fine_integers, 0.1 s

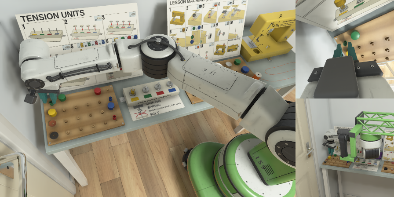R 874 -430 41, 10 -2 -99, -97 22 -10, 21. Base. Camera 722 42 704, -26 -49 -83, -95 30 12
87422,-43003,4095,-19248,23972,-1192,2121,0,0,0

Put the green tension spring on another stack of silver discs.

87486,-42998,3302,-19247,23972,-1192,2121,-20,-9,-1
